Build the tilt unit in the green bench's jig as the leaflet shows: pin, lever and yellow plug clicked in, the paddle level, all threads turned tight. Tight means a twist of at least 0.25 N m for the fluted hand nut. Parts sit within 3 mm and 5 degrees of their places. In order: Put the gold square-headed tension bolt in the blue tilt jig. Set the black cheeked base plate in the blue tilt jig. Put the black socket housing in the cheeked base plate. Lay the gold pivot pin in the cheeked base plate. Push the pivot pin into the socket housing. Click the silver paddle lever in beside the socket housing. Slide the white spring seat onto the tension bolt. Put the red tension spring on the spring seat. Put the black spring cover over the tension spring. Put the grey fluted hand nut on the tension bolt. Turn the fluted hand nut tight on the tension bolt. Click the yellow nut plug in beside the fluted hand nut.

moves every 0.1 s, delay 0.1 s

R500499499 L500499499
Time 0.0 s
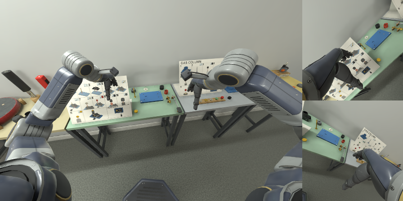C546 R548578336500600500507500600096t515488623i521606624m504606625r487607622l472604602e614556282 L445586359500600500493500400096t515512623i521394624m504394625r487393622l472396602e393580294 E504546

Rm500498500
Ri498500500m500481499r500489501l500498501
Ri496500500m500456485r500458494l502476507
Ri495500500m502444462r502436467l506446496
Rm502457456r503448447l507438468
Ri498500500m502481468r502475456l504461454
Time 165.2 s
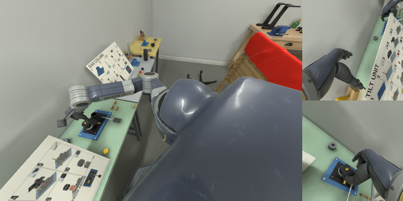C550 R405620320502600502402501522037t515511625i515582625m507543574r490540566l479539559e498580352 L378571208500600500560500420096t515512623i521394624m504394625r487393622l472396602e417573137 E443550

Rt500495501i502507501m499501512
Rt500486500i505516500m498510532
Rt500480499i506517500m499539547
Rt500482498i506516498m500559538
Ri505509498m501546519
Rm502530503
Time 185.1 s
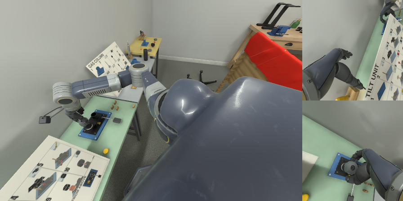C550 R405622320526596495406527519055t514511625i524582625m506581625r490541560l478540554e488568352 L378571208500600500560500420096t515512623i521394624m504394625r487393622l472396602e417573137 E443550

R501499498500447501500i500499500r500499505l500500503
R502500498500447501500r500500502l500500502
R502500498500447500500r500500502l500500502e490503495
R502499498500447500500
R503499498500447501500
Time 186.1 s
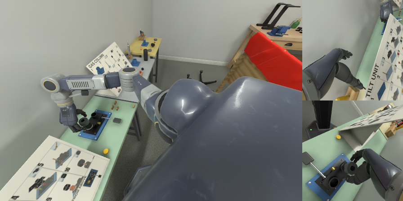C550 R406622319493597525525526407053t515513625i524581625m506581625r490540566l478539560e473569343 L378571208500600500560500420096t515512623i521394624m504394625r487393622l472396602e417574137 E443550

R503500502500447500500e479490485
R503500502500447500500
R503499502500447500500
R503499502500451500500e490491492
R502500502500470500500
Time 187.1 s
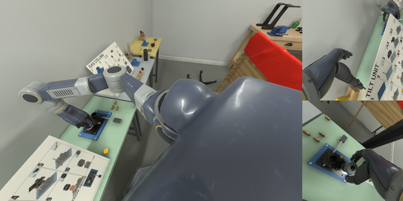C550 R406622320476597506594525478052t515513625i524580625m506580625r490540566l478539560e465563337 L378571208500600500560500420096t515512623i521394624m504394625r487393622l472396602e417573137 E443550

R502500499500507501500i500495500m500495500
R501500500500513500500t500504500i500495500m500495500
R500500500500529500500t500499500i500495500m500495500e503503502
R500500498500545500500t500501500i500499500m500499500
R500500499500552500500t501513498i499496499m500496498r500500499l501500499e513508510
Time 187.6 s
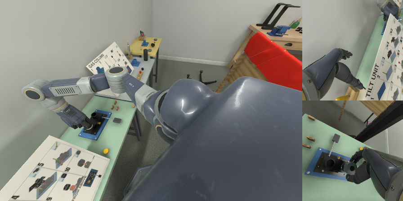C550 R406622320479597514581526447043t514515625i524574625m506574626r490540566l478539560e466565338 L378571208500600500560500420096t515512623i521394624m504394625r487393622l472396602e417574137 E443550

R500500499500553500500t503526494i499492498m500492497r500500497l501500497
R500499499500553500500t504532491i498486497m499487496
R500499500500553501500t505529492r500500497e522508515
R499500500500553501500t505530492i498483496m499484495r500500497l500500498
R499500501500553500500t505529492l500500498e523506513
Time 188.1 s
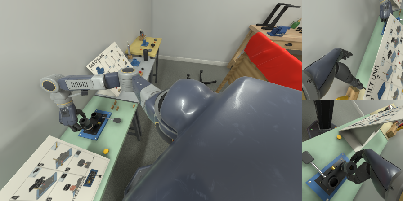C550 R405622320501596526498526404039t514520624i524575625m506574625r490540562l479539557e475569344 L378571208500600500560500420096t515512623i521394624m504394625r487393622l472396602e417574137 E443550

R500500501500553500500r500500497l500500498
R500500502500553501500m500485495r500500497l501501498e520502511
R500500502500553501500
R501500502500553500500r499501498l500501498e512494507
R501500502500553500500
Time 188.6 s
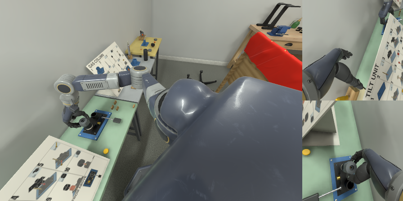C550 R405622320524597510412526460039t515519624i524574625m506573625r491540558l479540553e488570351 L378571208500600500560500420096t515512623i521394624m504394625r487393622l472396602e417573137 E443550

R501500502501553500500
R501500502501553500500r500501499l500501498e494492499
R502500502500553500500
R502500502500553500500
R503500501500553499500r500501499e481499491
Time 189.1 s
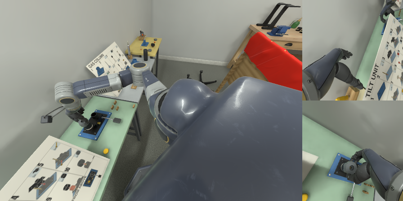C550 R405622320523597488414526545039t515519624i524574625m506573625r490541557l478542551e487568352 L378571208500600500560500420096t515512623i521394624m504394625r487393622l472396602e417573137 E443550

R503500501500553499500
R503500501500550499500e477500487
R502500500500531500500
R502500500501511500500
hold
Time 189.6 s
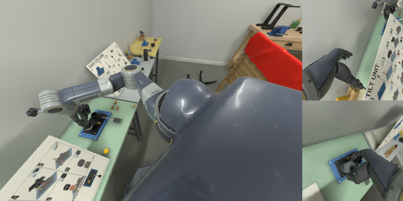C550 R405622320507597475471526592039t515519624i524574625m506573625r490542556l478542551e478568347 L378571208500600500560500420096t515512623i521394624m504394625r487393622l472396602e417573137 E443550

R501500500500500499500
hold
hold
R501500500500498500500t503523495i498488498m500489497r500501500
R501500500500495500500t501508499i499496499m500496499
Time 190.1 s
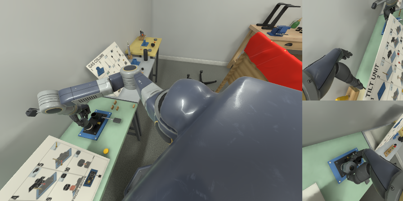C550 R405622320508597475471526592039t515519624i524574625m506573625r490542556l478542551e478568347 L378571208500600500560500420096t515512623i521394624m504394625r487393622l472396602e417573137 E443550

R501501500500492500500t500499500i500501500m500501500r500499500
R501501500500487500500t499498500i500502500m500502500r500499500
R500500499499472500500t499497500i500503500m500504500
R500499499499455500500t500497500i500504500m500505500e517497510
R500499499500448501500t500495500i500506500m500506500r500500503l500499504
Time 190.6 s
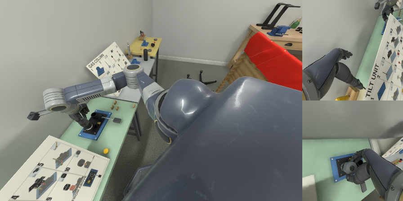C550 R405623320517596479441527576046t515515624i524577625m506576625r490542556l478542551e481568348 L378571208500600500560500420096t515512623i521394624m504394625r487393622l472396602e417573137 E443550

R500499498500447501500t500497500i500504500r500499504l500499503e517501508
R501499497500447501500i500501500r500499507l501498506
R501498498500447501500l500499503e508503503
R501499498499447500500t500501500r500499504l500500503
R501499498500447500500r500500502l500500502
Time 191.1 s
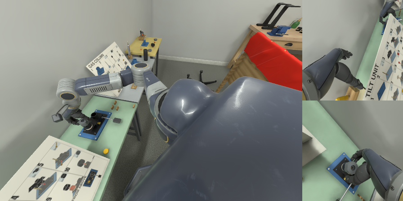C550 R405622320526596503404527489054t515512624i524581625m506581625r490541563l478540556e489568352 L378571208500600500560500420096t515512623i521394624m504394625r487393622l472396602e417573137 E443550

R502500498500447501500r500500502e491505495
R503500499500447500500
R503499499500447500500l500500501
R504500498500447500500e480499489
R504500499500447500500r500500501e478493488
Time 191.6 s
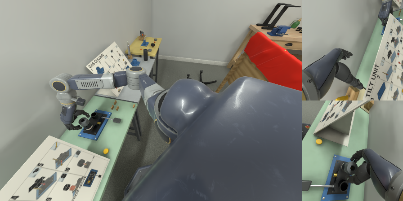C550 R405622320512596523458526413053t515513624i524581625m506581625r490540565l478540559e483571349 L378571208500600500560500420096t515512623i521394624m504394625r487393622l472396602e417573137 E443550

R504499500500447500500e476493486
R503499501500447500500l501499501e476493484
R503499501500447500500
R503500502500447500500
R503500502500447500500e483490487
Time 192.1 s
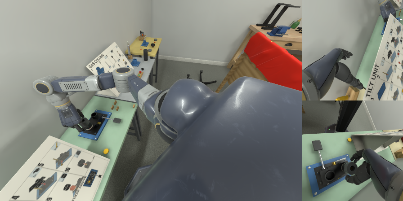C550 R406623320486597522552526419053t515513624i524581625m506581625r490540566l479539560e471567342 L378572208500600500560500420096t515512623i521394624m504394625r487393622l472396602e417574137 E443550

R503499502500447500500
R502499502500451500500
R502499501500470500500e493492495
R502500501500490500500
hold
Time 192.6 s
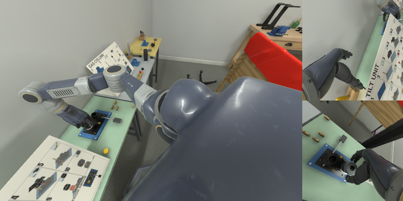C550 R406622320475597506594526479053t515513624i524581625m506581625r490540566l479539560e465563337 L378571208500600500560500420096t515512623i521394624m504394625r487393622l472396602e417573137 E443550

hold
R501499500500502500500t500504500i500496500m500496500
R501499499500504500500t500505500i500495500m500495500
R501500499500508500500i500495500
R501500500500513500500t500504500i500495500m500495500
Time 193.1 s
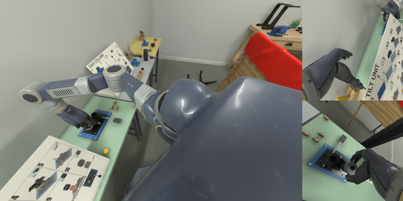C550 R406622320476597507593525473045t515516625i524576625m506577625r490540566l479539560e465563337 L378571208500600500560500420096t515512623i521394624m504394625r487393622l472396602e417573137 E443550

R501500500500529500500t500499500i500495500m500495500
R501500499500545501500i500501500e510508508
R500500498500551501500t502511498i499497499m500496499r500500499l500500499
R499499499500553500500t503525495i499492498m500493497r500500497l500500497
R499499500500553500500t504533491i499486497m500489496e518508513
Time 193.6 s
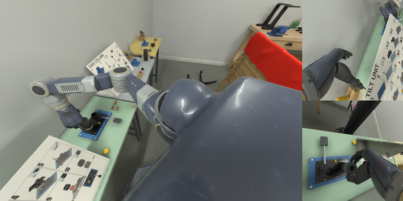C550 R405622320488597523545526415041t514518624i523575625m506574625r490540565l479539559e470568341 L378571208500600500560500420096t515512623i521394624m504394625r487393622l472396602e417573137 E443550

R500500500500553501500t504529492i499485497m500488496r500500497l501500497
R500500500500553501500t504529492i498483497m500485496r500500497l501501497e523507515
R499500501500553500500
R499500501500553500500m499485495r499500497l500500498e522503512
R500500502500553501500r499500497l500500498
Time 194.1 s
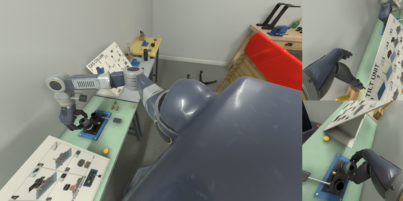C550 R405622319514596522451526417039t514520624i524574625m506574625r490540561l479540555e482570349 L378571208500600500560500420096t515512623i521394624m504394625r487393622l472396602e417573137 E443550

R500500502500553501500e518496510
R501500502500553500500r500501497l500501498
R501500502500553500500
R501500503500553500500e501492502
R501500503500553499500r500501499l500501499
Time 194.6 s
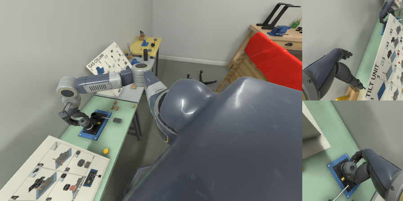C550 R405622320526597503404526488039t514519624i524574625m506573625r490541557l479540552e489569352 L378571208500600500560500420096t515512623i521394624m504394625r487393622l472396602e417573137 E443550

R502500502500553499500t505526493i498485497m500488496r500501499
R503500501500554500500t504522495i499487497m500490497l500501499e485494494
R503500501500554500500t505525494i499486497m500488497r500501499
R503500501500553499500t504528492i498484496m500487496
R503500501500549499500t504530491m500486495r500501499e476502486
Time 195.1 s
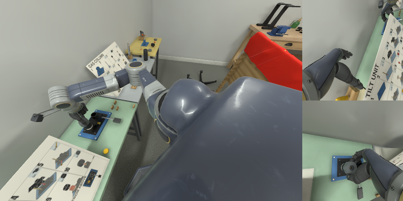C550 R405622320514597478447526581039t515519624i524574625m506573625r490542556l478542551e482566349 L378571208500600500560500420096t515512623i521394624m504394625r487393622l472396602e417573137 E443550

R502500500500531499500
hold
Rt504526493i499485497m500488496
R502500500500500500500t504521496i499488498m500490497
hold
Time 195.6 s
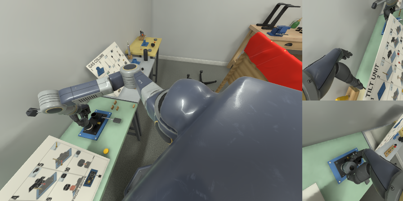C550 R405622320508597475471526592039t515519624i524574625m506573625r490543556l478542551e478566347 L378571208500600500560500420096t515512623i521394624m504394625r487393622l472396602e417573137 E443550

hold
R501500500500498500500t502517497i498490498m500492498
R501501500500496500500t501506499i500497499m500497499
R501501500500493500500t500499500i500501500m500501500
R500501499500487500500t500498500i500502500m500503500
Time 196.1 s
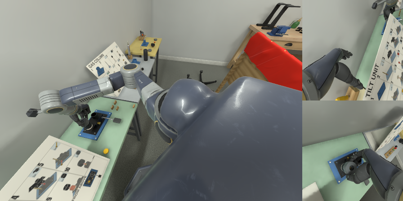C550 R405623320509597476467526591041t515518625i524574625m506573625r490543556l478542551e478566347 L378571208500600500560500420096t515512623i521394624m504394625r487393622l472396602e417573137 E443550

R500500499500471500500t500497500i500504500m500504500e511497507
R500500499499455500500t500497500i500504500m500505500
R500499499499448500500t499494500i500506500m500506500r500500503l500499504e519499510
R500498498500447500500t500497500i500503500m500504500r500499504l500499503
R500498498500447501500r500498507l501498506
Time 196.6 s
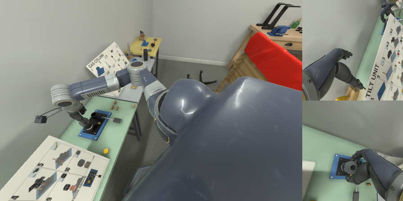C550 R405623320525596490411527537054t515512625i524581625m506581625r490542558l478541553e486566351 L378571208500600500560500420096t515512623i521394624m504394625r487393622l472396602e417573137 E443550

R501499498499447501500t500501500r500499504l500500503e509505503
R502500498500447501500r499501504l500500503
R502499498500447501500r500500502l500500502
R502500498500447500500r500500502
R502500498500447500500e484504492
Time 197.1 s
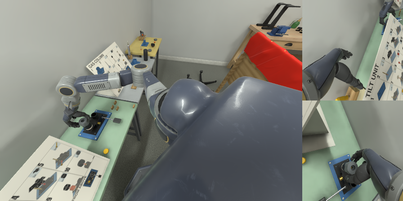C550 R405623320522596515421526444054t515513625i524581625m506581625r490541564l478540558e487570351 L378571208500600500560500420096t515512623i521394624m504394625r487393622l472396602e417574137 E443550

R503500498500447500500r500499501l501500501
R503499499500447501500r500499501e479498489
R504499499500447500500r500499501
R504499500500447500500r500500501l500499501
R504500501500447500500r500500501e476492485
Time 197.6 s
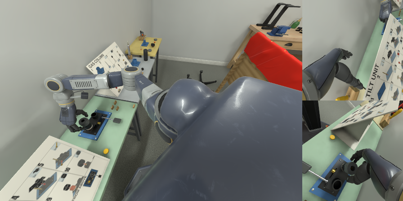C550 R406623319502597526496526404054t515513625i524581625m506581625r490540565l479540559e478569346 L378571208500600500560500420096t515512623i521394624m504394625r487393622l472396602e417574137 E443550

R503500501500447500500e478489485
R503499502500447500500
R503499502500447500500
R503499502500447500500e487490489
R502500502500451500500
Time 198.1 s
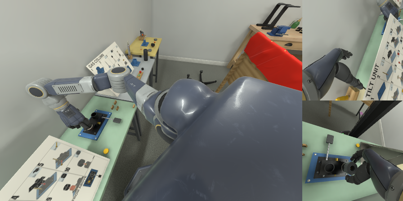C550 R406622320479597514580526446054t515513625i524581625m506581625r490540566l479539560e467565339 L378571208500600500560500420096t515512623i521394624m504394625r487393622l472396602e417573137 E443550

R502500502500470500500
R502500500500489500500
hold
hold
R501499501500503500500t500504500i500496500m500496500
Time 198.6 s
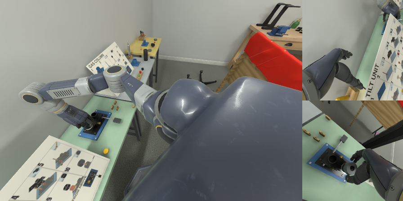C550 R406623320475597505595526480054t515513625i524581625m506581625r490540566l479539560e465563337 L378571208500600500560500420096t515512623i521394624m504394625r487393622l472396602e417573137 E443550

R501499500500505500500t500505500i500495500m500495500
R501500500500508500500i500495500m500495500
R501500499500513500500t500504500i500495500m500495500e500500500
R501500499500529501500t500504500i500495500m500495500
R500499499500545501500t500499500i500495500m500499500e508508507
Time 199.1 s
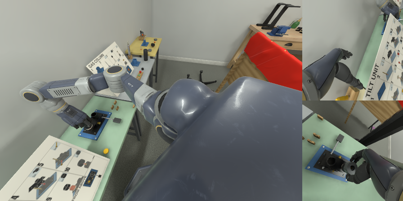C550 R406622320477597512585526455043t515517625i524575625m506575626r490540566l479539560e466564338 L378571208500600500560500420096t515512623i521394624m504394625r487393622l472396602e417573137 E443550

R500500499500551500500t501506499i499498500m500497499
R500500499500553500500t502519496i499494498m500492497r500500497l500501498e516509512
R499500499500553501500t503530492i498489497m499487496l501500497
R499499500500553501500t503531492i498487497m499486496r500500497l501501497e521506515
R499499500500553500500t503530492i498486497m499484495r500500497l501501497
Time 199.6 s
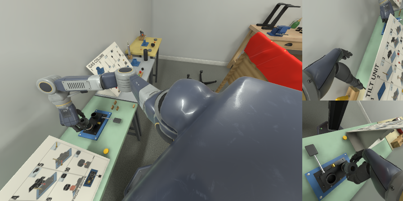C550 R405623320495596526517526405040t515519624i524573625m506575625r490540564l479539557e473568343 L378571208500600500560500420096t515512623i521394624m504394625r487393622l472396602e417573137 E443550

R499500501500553500500m500483495r500500497e524503514
R499500501500553501500r500500497l500500498
R500500502500553500500t503527493i499487498m500485496r500500497l500500498
R500500502499553500500t503525494i499488498m500486496l500500498e517497509
R500500502500553500500r500501497l500501498
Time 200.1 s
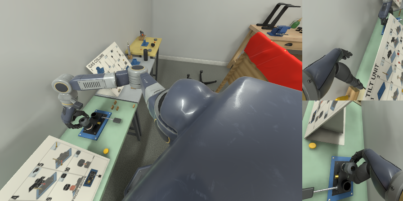C550 R405623320520596518429527435039t515519624i524572625m506574625r490540559l479540554e485570350 L378571208500600500560500420096t515512623i521394624m504394625r487393622l472396602e417573137 E443550

R501500503500553500500t503529492i498487497m499485495l500501498
R501500503500553500500t503526493i498488497m499486496e504493503
R502500502500553500500t502521495i499491498m499488497r499501499l500501498
R502500502500554500500e490491497
R502500502500554500500t502523495i499490498r499501499
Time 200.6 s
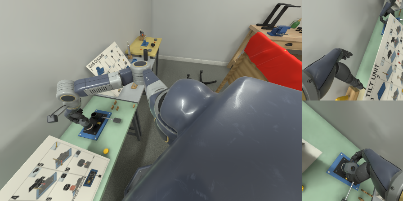C550 R405623320525597493407526526039t515519624i524573625m506575625r490542557l478541551e488566352 L378571208500600500560500420096t515512623i521394624m504394625r487393622l472396602e417573137 E443550

R503500502500553500500t502526493i498488497m500486495r500501499
R503500501500553499500t502522495i498489498m500487496e477499488
R503500501500550499500t502525493i498488497m500485495
R503500500500531500500t502524494i499489497m500487496r500501500
Rt502523495i499489498
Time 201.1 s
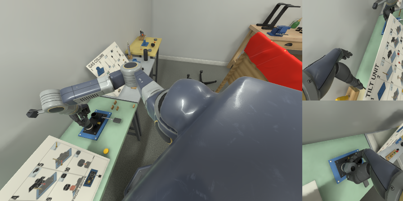C550 R405623320509597475468526591039t515519624i524573625m506574625r490542556l478542550e479565348 L378571208500600500560500420096t515512623i521394624m504394625r487393622l472396602e417573137 E443550

Rt502521495i499491498m500488497
hold
Rt501516497i499493499m500491498
R501500500500498500500t500505499i500497499m500497499
R501500500500496500500t500499500i500501500m500501500
R501501500500493500500t500498500i500502500m500502500
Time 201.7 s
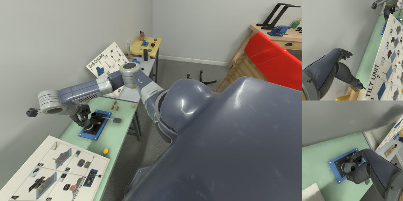C550 R405623320509597475469526591041t515518624i524573625m507575625r490543556l478542550e478565347 L378571208500600500560500420096t515512623i521394624m504394625r487393622l472396602e417573137 E443550

R501500500500487500500t500497500i500503500m500503500
R500500499500471500500t500496500i500504500m500504500e511497507
R500499499500455500500t500495500i500506500m500506500r500498503l500498503
R500499499499449500500t500497500m500503500r500499503l500499503e519499510
R500499498499447501500r500498507l501498506
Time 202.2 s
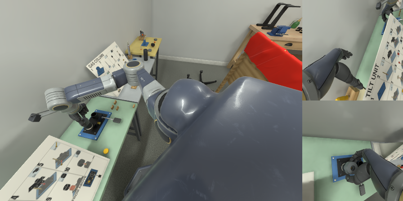C550 R405623320519596482433526570050t515513624i524578625m507580625r490543557l478541551e483564350 L378571208500600500560500420096t515512623i521394624m504394625r487393622l472396602e417573137 E443550

R500499498500447501500i499501500r500500504l501499503e514503506
R501499498500447501500t500501500r500499503l500500502
R501499498500447501500r500500502l500500502
R502499498500447500500e497509497
R502499498500447500500r500500502
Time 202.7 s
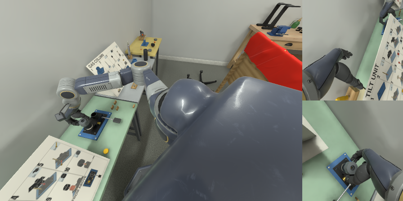C550 R405623320526596506406526480053t515513624i523581625m507581625r490541563l478540556e489567352 L378571208500600500560500420096t515512623i521394624m504394625r487393622l472396602e417573137 E443550

R503500498500447500500r500500502l500500502e487504493
R503500499500447500500
R503499500500447500500r500499501
R504500499499447500500r500499501l501500501e478497487
R504500500500447500500e477493486
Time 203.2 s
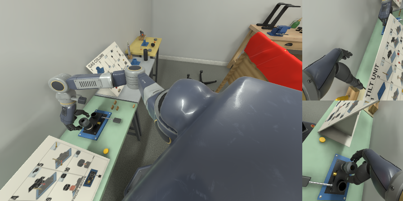C550 R405623320509596525467526409053t515513624i523581625m507581625r490541566l478539559e481569348 L378571208500600500560500420096t515512623i521394624m504394625r487393622l472396602e417573137 E443550

R503499501500447501500e476492485
R503499501500447500500
R503499501500447500500
R503500501500447500500e482490486
R503500502500447500500
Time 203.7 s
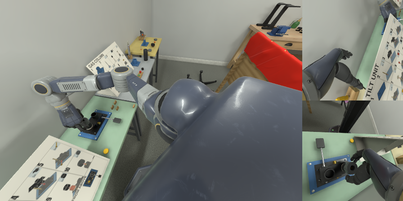C550 R406622320484597520560526424053t515513624i523581625m507581625r490540566l479539560e469566340 L378571208500600500560500420096t515512623i521394624m504394625r487393622l472396602e417573137 E443550

R503499503500451500500
R502499502500470500500
R501500500500489500500
R501500500
hold
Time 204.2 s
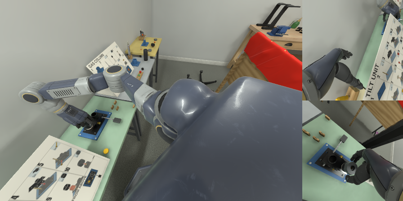C550 R406623320475597505595526480053t515513624i523581625m507581625r490540566l479539560e465563337 L378571208500600500560500420096t515512623i521394624m504394625r487393622l472396602e417573137 E443550

R502500500500501500500t500504500i500496500m500496500
R502500500500503500500t500505500i500495500m500495500
R501499500500505500500i500495500m500495500e499498499
R501499500500507500500t500504500i500495500m500495500e501498500
R501500500500513501500t500504500i500495500m500495500
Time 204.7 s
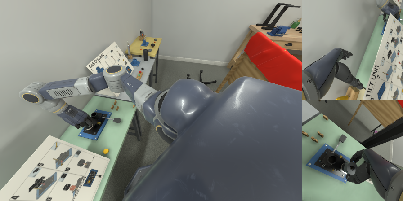C550 R406623320476597507593525473044t515517624i523576625m507576626r490540566l479539560e465562337 L378571208500600500560500420096t515512623i521394624m504394625r487393622l472396602e417573137 E443550

R501500499500529501500t499500500i501500500m500499500
R500500498500545500500t501512498i500496499m500496498r500500499l500500499e508507506
R500500499500552500500t503524495i499491498m499491497r500500497l500500497
R500499499500553500500t505531492i498486497m499487496e515509512
R500500499500553500500t504529492i498486497r500500497
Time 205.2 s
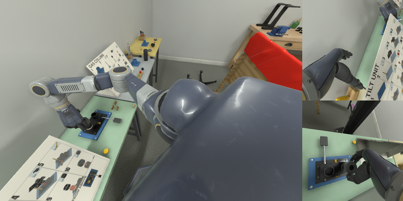C550 R406623320489597523545526415040t514520624i524575625m506574625r490540564l479539557e470566341 L378571208500600500560500420096t515512623i521394624m504394625r487393622l472396602e417573137 E443550

R499500500500553501500t505529492i498483497m500485496r500500497l501501498e522507515
R499500501500553501500r500500497l501501498
R500500501500553500500r500500497l501501498e523504514
R500500501500553500500t504530491i498484496r500500497l500500498
R500500502500553501500e522499512
